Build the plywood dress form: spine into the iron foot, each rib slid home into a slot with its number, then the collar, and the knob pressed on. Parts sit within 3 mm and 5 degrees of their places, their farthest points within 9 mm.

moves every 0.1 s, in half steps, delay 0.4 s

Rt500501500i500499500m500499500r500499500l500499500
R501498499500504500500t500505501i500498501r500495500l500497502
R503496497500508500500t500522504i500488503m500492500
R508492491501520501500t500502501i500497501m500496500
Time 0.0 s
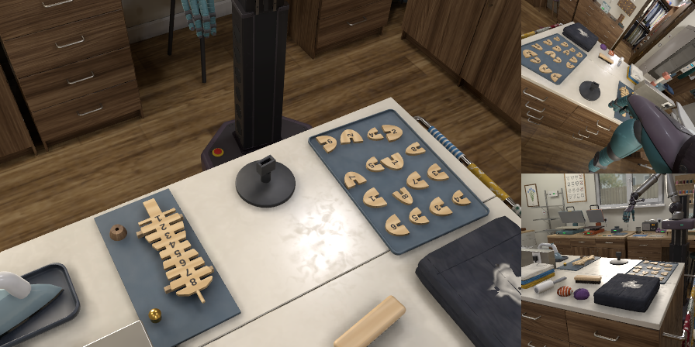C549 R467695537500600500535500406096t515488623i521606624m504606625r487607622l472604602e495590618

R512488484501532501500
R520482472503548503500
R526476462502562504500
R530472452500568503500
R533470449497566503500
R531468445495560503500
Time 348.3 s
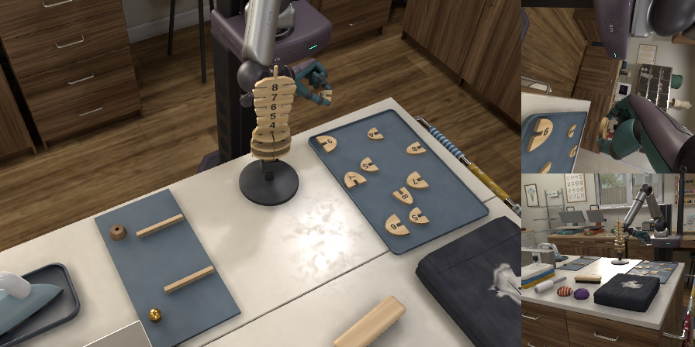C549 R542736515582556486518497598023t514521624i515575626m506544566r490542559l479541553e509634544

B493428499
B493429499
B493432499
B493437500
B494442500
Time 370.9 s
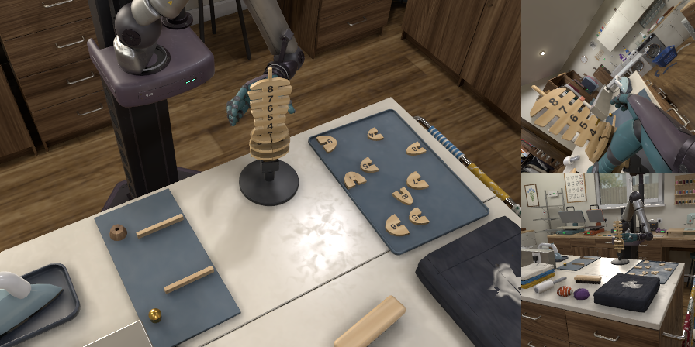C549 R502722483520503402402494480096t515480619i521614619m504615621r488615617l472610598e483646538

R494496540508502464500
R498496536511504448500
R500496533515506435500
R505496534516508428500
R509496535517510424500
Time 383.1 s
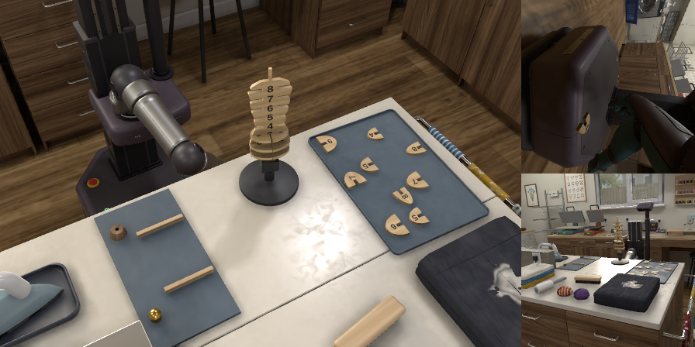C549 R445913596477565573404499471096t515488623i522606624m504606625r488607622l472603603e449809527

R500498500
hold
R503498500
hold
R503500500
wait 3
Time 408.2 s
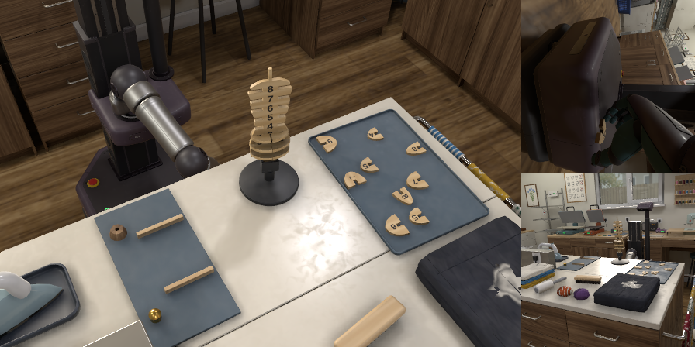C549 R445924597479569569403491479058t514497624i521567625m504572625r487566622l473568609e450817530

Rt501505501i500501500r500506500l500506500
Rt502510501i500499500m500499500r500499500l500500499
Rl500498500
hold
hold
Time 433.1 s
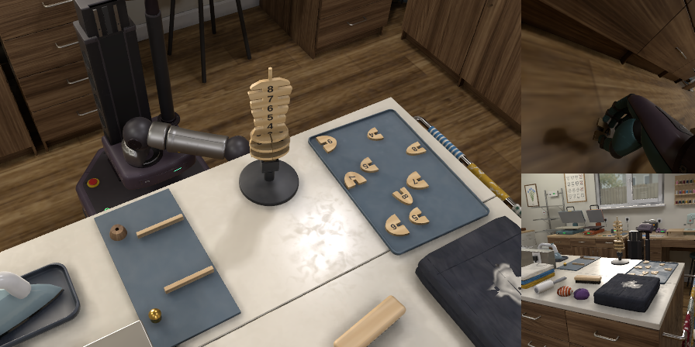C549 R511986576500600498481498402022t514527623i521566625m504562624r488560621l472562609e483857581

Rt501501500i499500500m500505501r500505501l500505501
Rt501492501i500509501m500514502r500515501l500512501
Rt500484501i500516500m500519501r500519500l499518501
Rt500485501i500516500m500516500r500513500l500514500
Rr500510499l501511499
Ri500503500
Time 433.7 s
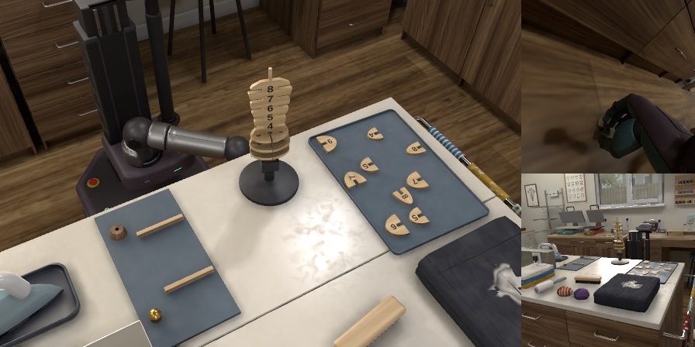C549 R511986576500600498481498402022t515527623i521566625m504563624r488561622l472564609e483856581

hold
hold
hold
hold
hold
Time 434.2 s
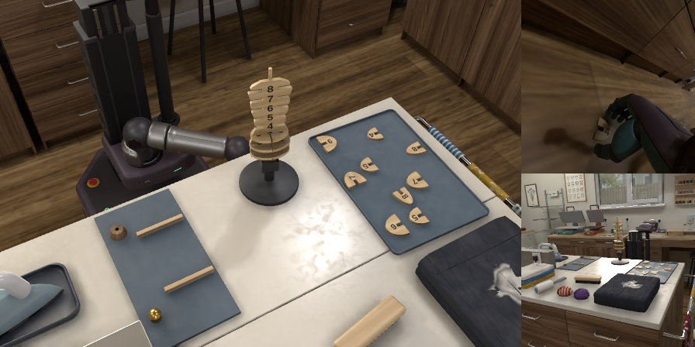C549 R511986576500600498481498402057t515511625i521583626m504583625r487584621l473585610e483856581

R500496500
hold
R500494500t500495500i500504500m500505500r500504500l500504500
R497486500t500483500i500516500m500517500r500516500l500511497
R499476499t500478498i500522499m500522500r500521500l500513495
R501462499500496500500l499514494
R504452498499490501500r500507500l500508496
R510452498497476503500r500503500l499506497
R514458496496462504500r500501500
R519466493495446506500
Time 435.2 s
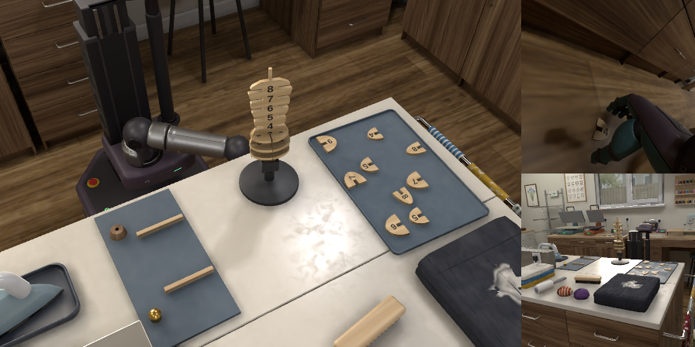C549 R510985576500600498481498402089t515495625i521599626m504599626r487599622l473596607e483855580

R522472493493434507500
R522478493492424509500
R522480493489420509500
R520484496488418508500
R518486495488418508500
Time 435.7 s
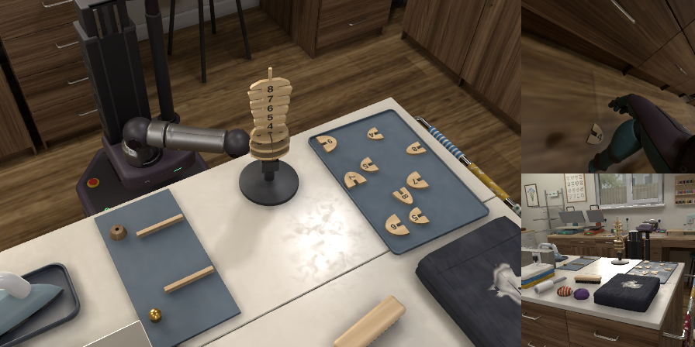C549 R512977575498600496498496400096t515488623i521606624m504606625r487607622l472604602e483847581

R515490498485418508500
R514492496485420508500
R513494498483420507500
R510494498485420505500
R508494500483418504500
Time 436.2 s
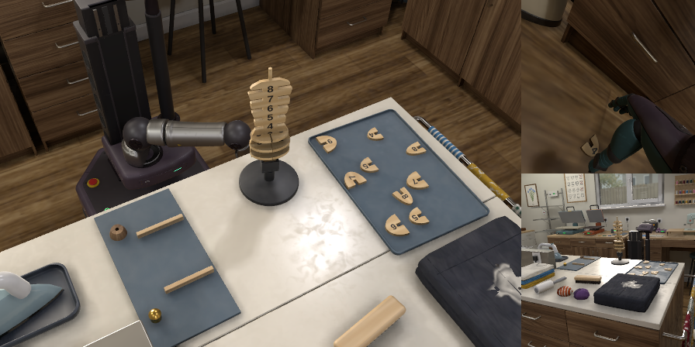C549 R516973574496599489543491410096t515488623i521606624m504606625r487607622l472604602e483841585

R507496498482418502500
R507498498482418502500
R504498498482420500500
R503500500482420500500
R500500500481420497500
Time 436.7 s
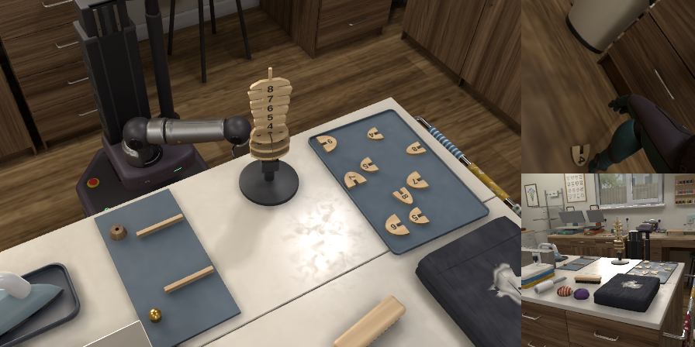C549 R519972573502597476586487451096t515488623i521606624m504606625r487607622l472604602e483838587

R500502500480418495500
R497502500480418493500
R494504500478420491500
R492504500478420491500
R490506502478420488500
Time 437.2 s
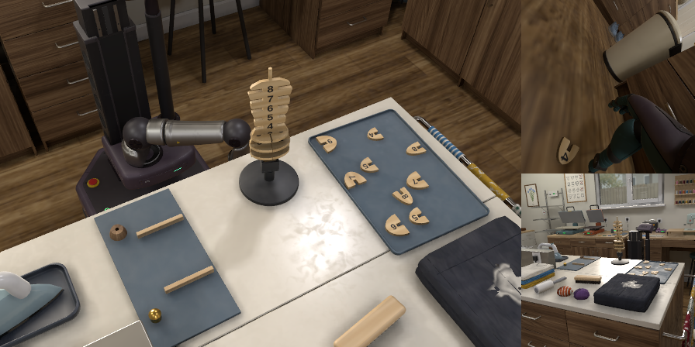C549 R521972572516594468599484503096t515488623i521606624m504606625r487607622l472604602e482839583

R489506501478420486500e501534490
R485510502478422483500e503540497
R482510502478422480500e503542503
R478514504476424479500
R475516504476424476500
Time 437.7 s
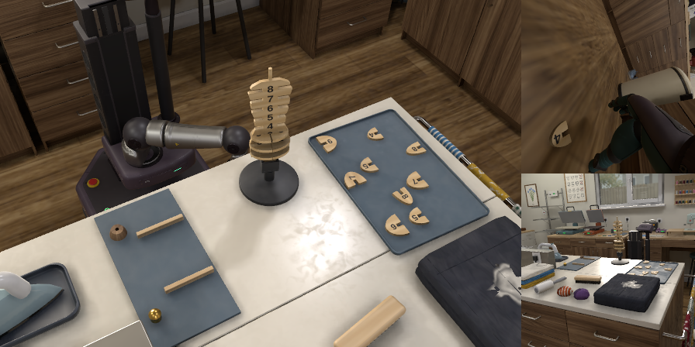C549 R521972572537587469582484555096t515488623i521606624m504606625r487607622l472604602e482843579

R469520507476428473500
R465524509477432469500
R457534512477442469500
R455540514480454469500
R461542513485470475500
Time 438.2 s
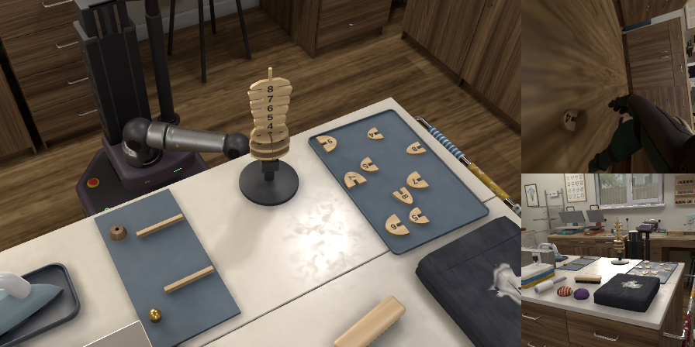C549 R519974573561577482542488590096t515488623i521606624m504606625r487607622l472604602e483851579

R472540510491484484500
R486528506
hold
R499506501499500499500
hold
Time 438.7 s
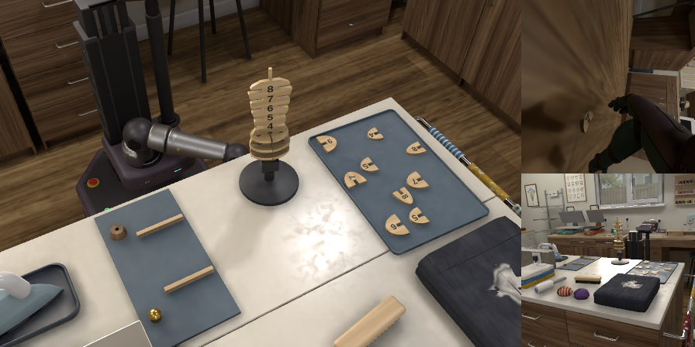C549 R512980576579562498505498600096t515488623i521606624m504606625r487607622l472604602e482864579

hold
hold
hold
Ri499500500m500495500r500499500
Ri497500500m500471496r500482501l501495503
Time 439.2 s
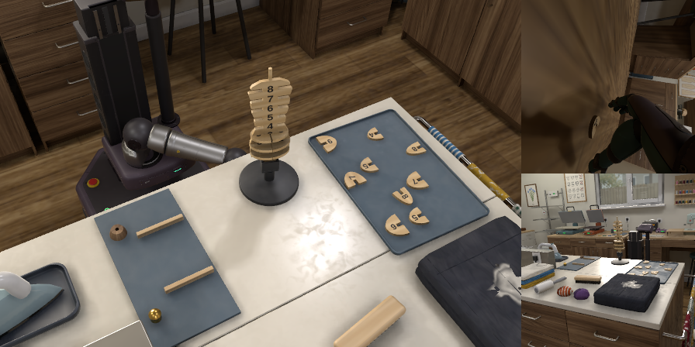C549 R511984576581559498502500600096t515488623i521606624m504606625r487607622l472604602e481868578

Ri495500500m501447477r501452490l503469506
Ri495500500m502449460r502439461l507441489
Rm502471457r502458450l506444460
Rm501491473r501485460l502471454
Rm501499490l501496471
Rm500499497r501500494l501501493
Rl501500498
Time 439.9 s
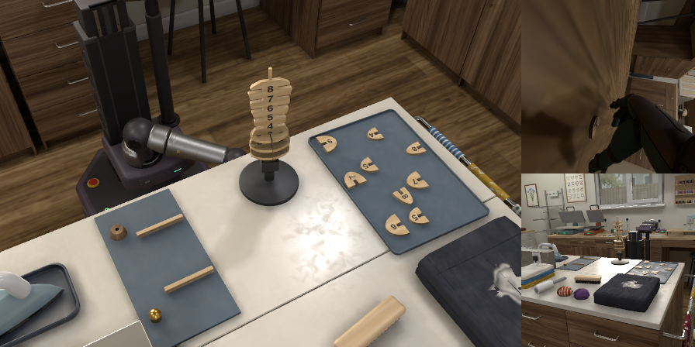C549 R510984577581559498502500600077t515488623i516606624m505553602r488555608l476568607e481868578

Rr500500498l501500498
hold
Rr500500499
hold
hold
hold
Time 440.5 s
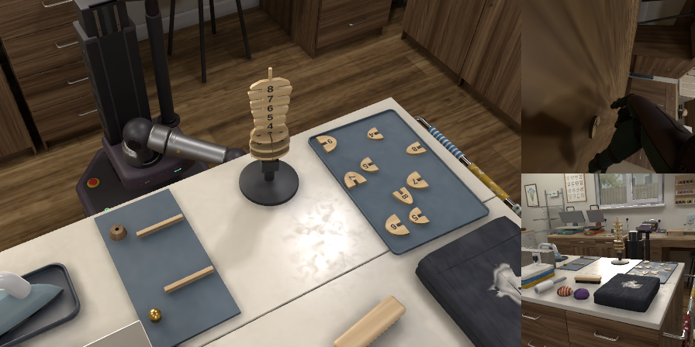C549 R510984577581559498502500600072t515488623i515606624m506543575r490540567l479538562e481868578

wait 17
Rt500512502i500488502
Rt500517502i500482502
Rt500515501i500485501
Rt500511500i500489500
Rt500509500i500496500
Rt500506500i500496500
Rt500504500i500496500
Ri500496500m500500499l500501499
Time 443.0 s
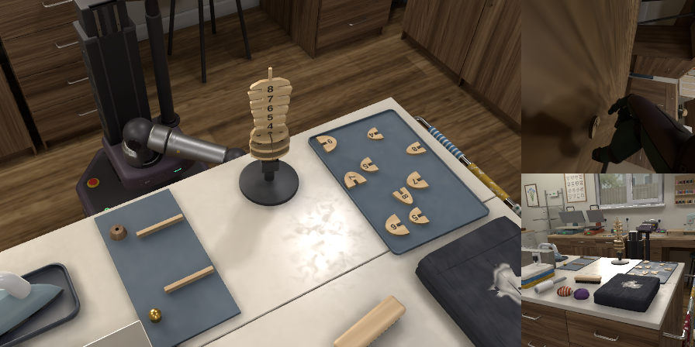C549 R510984577581559498502500600046t515504625i515588626m506543575r490540566l479539560e481868578

Ri500498500
Rt500503500i500496500l500500499
Rt500499500i500499500l500499500
Rt500499500i500501500
Rt500499500
hold
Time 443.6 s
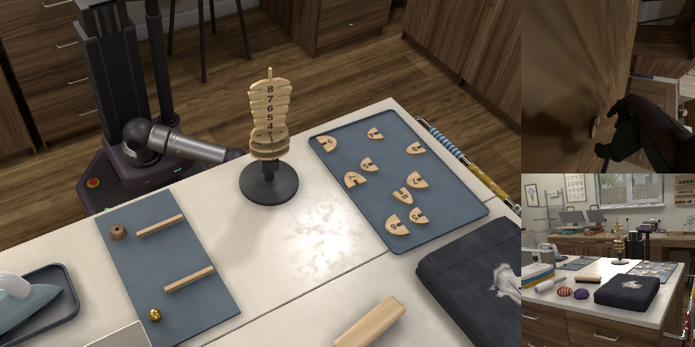C549 R510984577581559498502500600034t515513625i515580626m506543574r490540566l479539559e481868578

Rl500501500
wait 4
R500504500
R500510500
R500522500
R501528501
R503528500
R500524500
R501514499
R500508500500502500500
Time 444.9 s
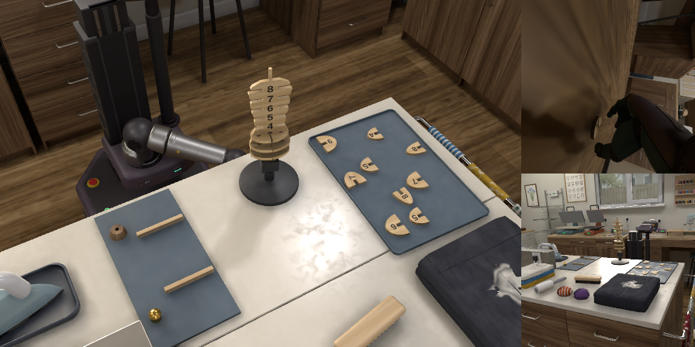C549 R510985577581559498502500600035t515512625i515581626m506543574r490540566l478539559e481870578

hold
R500504500t502500500
Rt503500500
Ri502500500
Rt504500500
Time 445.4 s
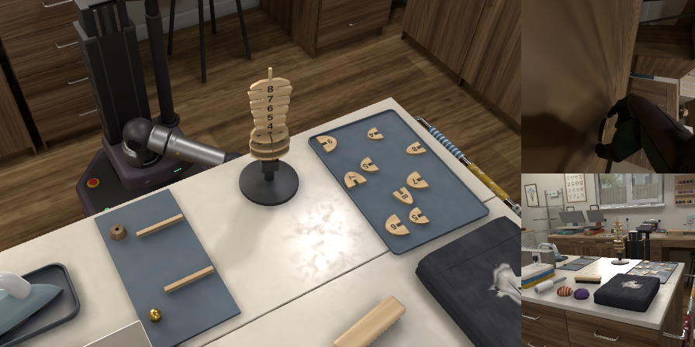C549 R511989577581559498502500600035t513513625i514581625m506543574r490540566l478539559e480873577

R500502500
R500500500t503505500i501495500
Rt502505500
hold
Rt502505500i501495500
Ri501495500
Rt502504500
Rt502504500i501500500
Rt502505500
hold
Rt502505500
hold
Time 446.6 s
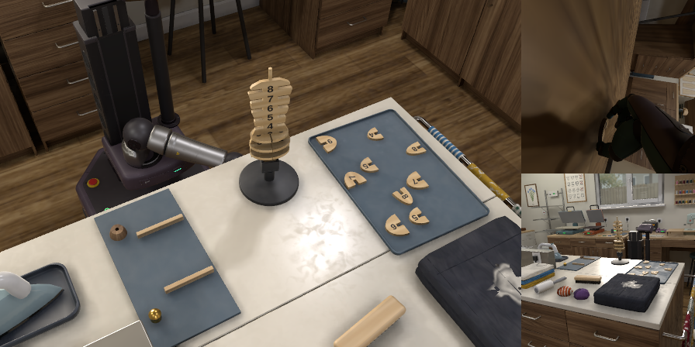C549 R511989577581559498503500600030t513516624i514578625m506543574r490540566l478539559e480873577

Rt501505500
hold
Rt502505500
Rt502505500
Rt502505500
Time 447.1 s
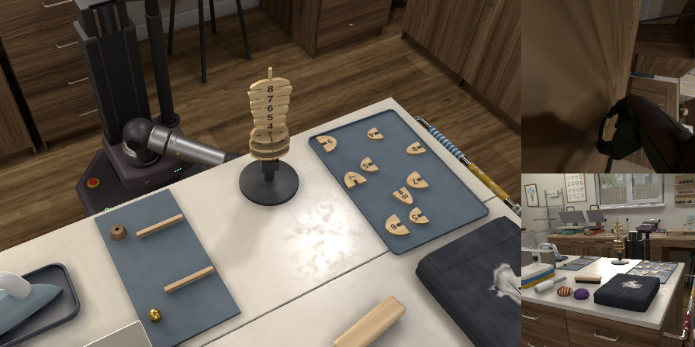C549 R511989577581559498503500600027t513519625i515579625m506543574r490540566l478539559e480873577

Rt502506499
Rt502503499i501498500
Rt502507499i501493500m500500499r500500499l501500499
Rt502511498i501488499m501500497r500500497l501500497
Rt502512498
Ri502487498m500500497r500500497l501500497
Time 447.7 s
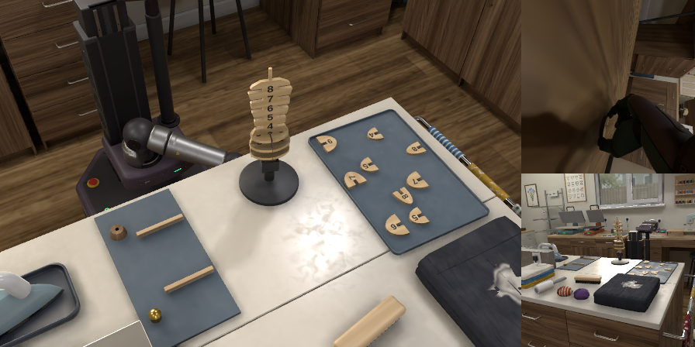C549 R511989577581559498503500600022t513524625i515579625m506543574r490540566l478539559e480873577

Rt503512497m500500497r500500497
Rm500500497r500500497l500500498
Rm500500497r500500497l500500498
hold
Rm500500497r500501497l500501498
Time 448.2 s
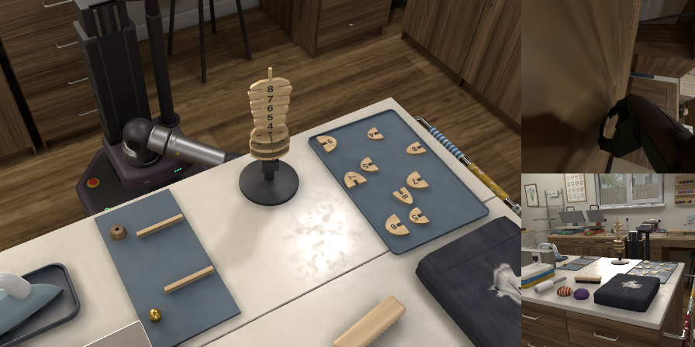C549 R511989577581559498503500600021t513525624i514578625m506543570r490540562l479539556e480873577

Re499504504
R499498499
R499492499m500501498r499501499l500501499e499494504
R499482499e499484501
R499472499e499474501
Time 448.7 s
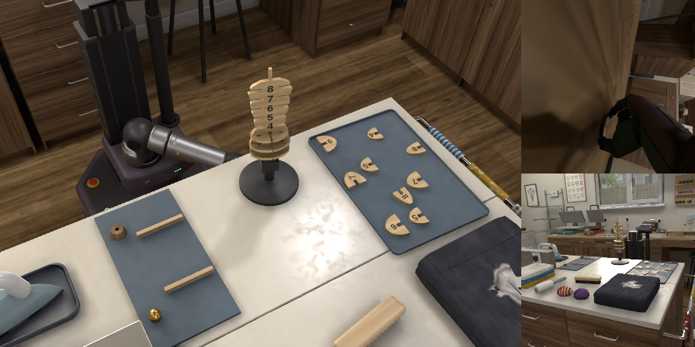C549 R511989577581559498503500600021t513525624i515578625m506543565r491541558l479540553e480873577

R501462499t500508498i500491499m500501499r500501499l500501499e500464500
R500452500t499505499i500494500m500500501r500501500l501500500e500456500
R500444500m500500502r500500501l501499501e500446500
R500436500t500506499m500500503r500500502l500499502e500438500
R500428500m500500502r500500502e501432501
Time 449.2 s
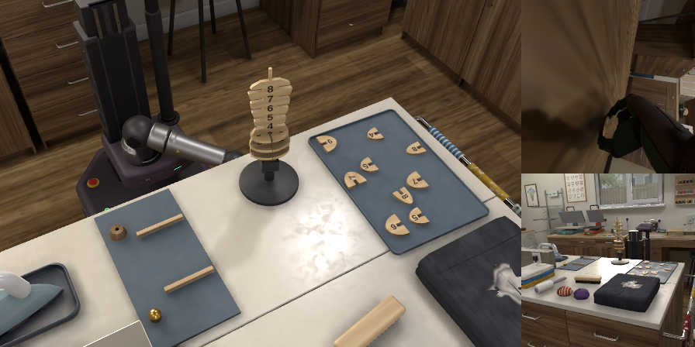C549 R511986577581559498503500600021t515525624i515578625m506544563r490542557l478541552e480871578

R500424500e501428501
R500426500e501430501
R500430500e501432501
R500434500e500438500
R500436500e500440500
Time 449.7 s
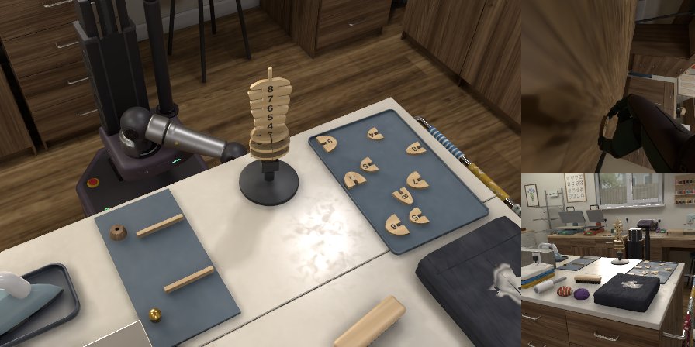C549 R511975576581559498503500600022t514524624i515578626m506545566r490542559l478541553e480861578

R500436500e500440500
R499440501e499442499
R499440501e499442499
R499438501e499440499
R500436500e500438500
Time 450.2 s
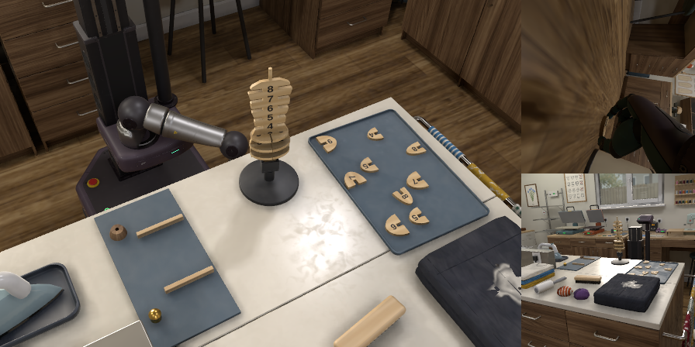C549 R511962576581559498503500600022t514524624i515578626m506544566r490542559l478541553e480848578

R500436500e500440500
R500436500e500438500
R500434500e500436500
R500436500e500438500
R500438500e500440500
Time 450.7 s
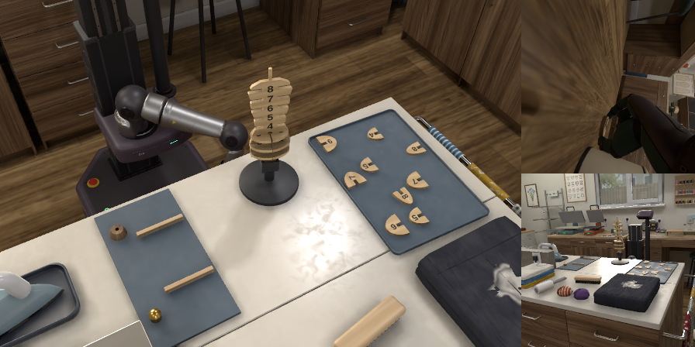C549 R511950577581559498503500600022t514524624i515578626m506544566r490542559l478541553e480836578

R500440500e500444500
R500440500e500444500
R500442500e500444500
R499442501e500446500
R499444501e500446500
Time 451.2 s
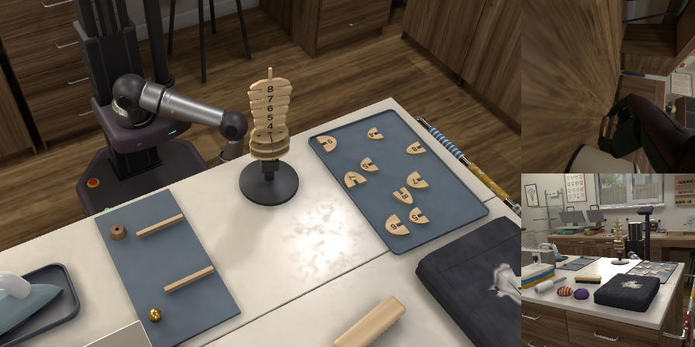C549 R511940576581559498503500600022t514524624i515578626m506544566r490542559l478541553e480824578

R497444500e500446500
R500444500e500446500
R499444499e500448500
R500444500e500448500
R500446500e500448500
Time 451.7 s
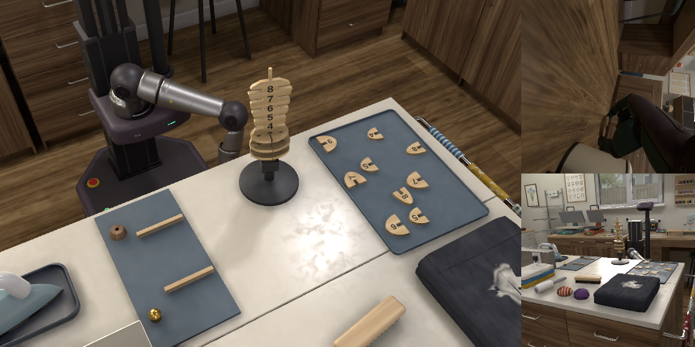C549 R511928577581559498503500600022t514524624i515578626m506544566r490542559l478541553e480813578

R500446500e499450499
R500442500e499446499
R499438501e500442500
R497440500e500442500
R499442501e500446500
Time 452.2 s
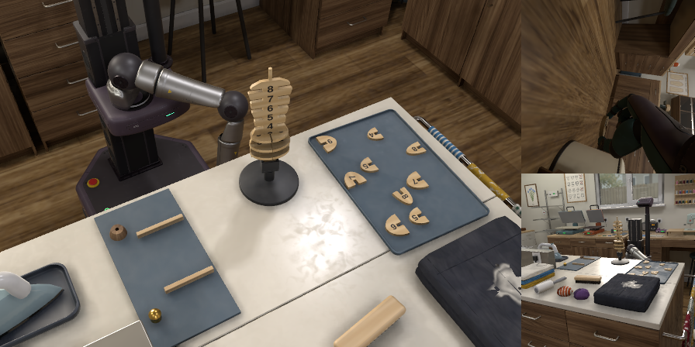C549 R511918576581559498503500600022t514524624i515578626m506544566r490542559l478541553e480803578

R500444500e500446500
R500444500e500446500
R500444500e500446500
R499444499e500448500
R497446500e500448500
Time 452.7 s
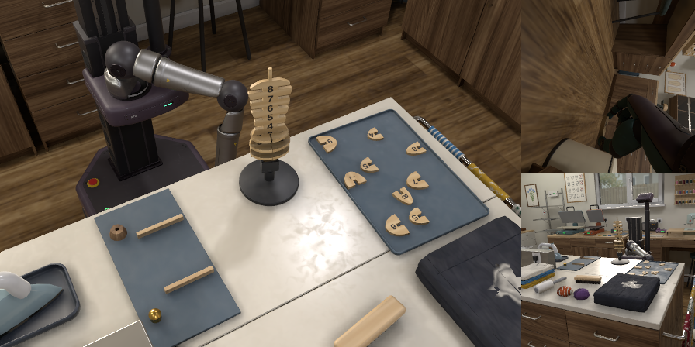C549 R511907577581559498503500600022t514524624i515578626m506544566r490542559l478541553e480792578

R497448500e500450500
R499452501e499454499
R500458500e496460499
R500466500e496468499
R500474500
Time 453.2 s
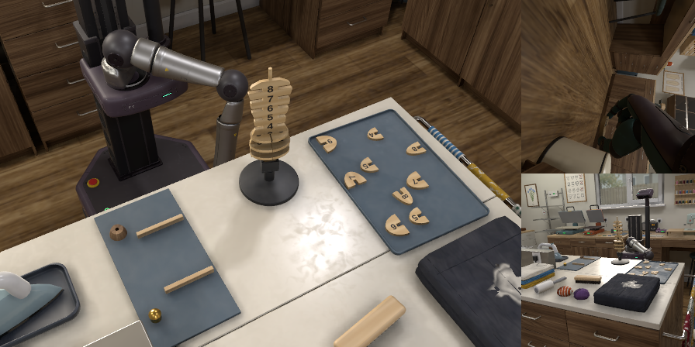C549 R511897576581559498503500600022t514524624i515578626m506544566r490542559l478541553e480782578

hold
hold
hold
hold
hold
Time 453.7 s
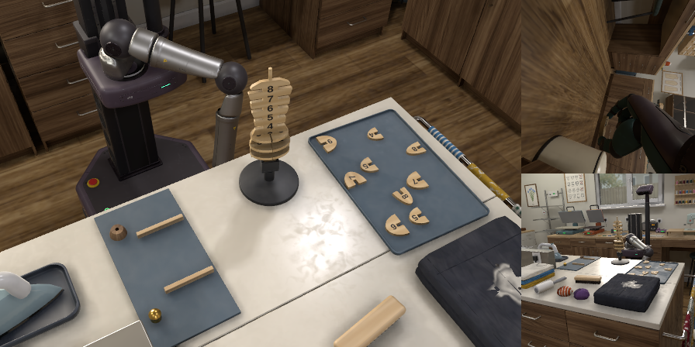C549 R511890576581559498503500600022t514524624i515578626m506544566r490542559l478541553e480774578

R500486497
R501472496
R505444488501500499500
R508416483
R513382474503500500500
R512356468
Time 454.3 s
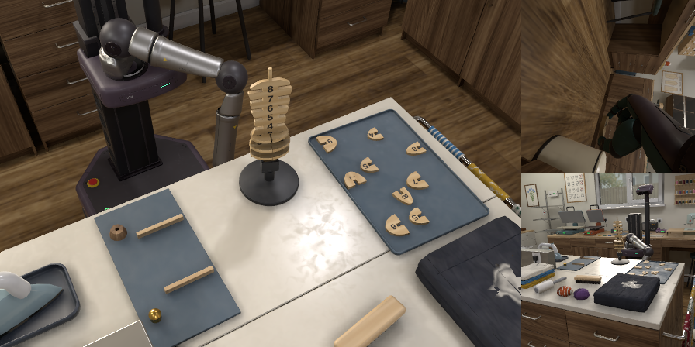C549 R511889576581559498503500600022t514524624i515578626m506544566r490542559l478541553e480773578

R514338464503498500500
R512328463t501507499i501493499e499358510
R509324460504498498500t501508499i501492499e491358510
R509322460504498498500t501509499i501490499m500500499r500500499l501500499e482360514
R506322460504498498500t501511498m500500498r500501498e474362514
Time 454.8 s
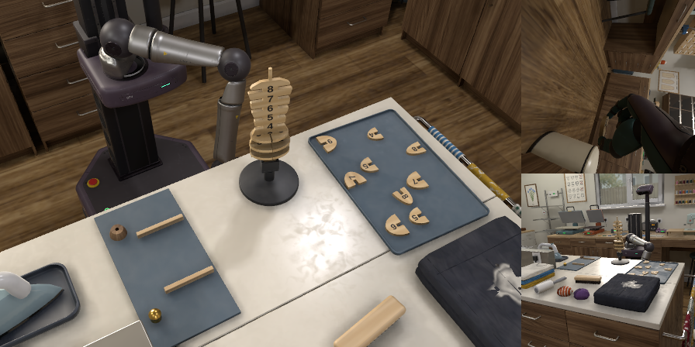C549 R513873573581559498503499600022t514524624i515578626m506544566r490542559l478541553e482759578

R505322459503496500500t501512497i501489498l500501498
R502322459503496500500i501488498m500501498r500501498
R499322459504496498500
R495322458504496498500e445382513
R492322458504494498500e440390513
